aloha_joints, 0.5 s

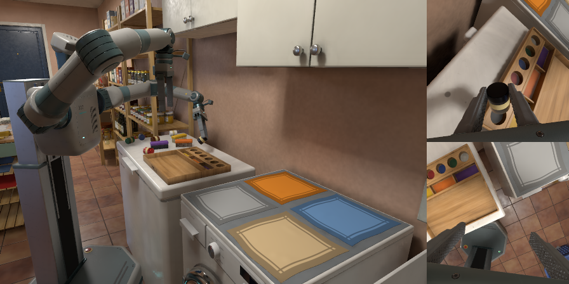R joints 123 28 -91 101 -58 98 -104, 513 -94 348, 0 0 -100, 0 -100 0, 128. L joints 105 68 -112 99 -61 55 9, 625 355 104, 23 -52 -82, -25 -85 47, 41. Torso joints 662. Base. Camera 771 -1190 505, -6 96 -27, 100 6 0
[1.837, 1.186, -1.949, 1.731, -1.070, 0.957, 0.163, 0.32, 2.149, 0.483, -1.582, 1.769, -1.016, 1.715, -1.818, 1.00, 0.662, 0.000, 0.000, 0.000]

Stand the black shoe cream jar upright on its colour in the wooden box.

[1.739, 1.363, -1.883, 1.917, -1.101, 0.702, -0.168, 0.29, 2.149, 0.484, -1.583, 1.769, -1.016, 1.715, -1.818, 1.00, 0.662, 0.000, 0.000, 0.000]
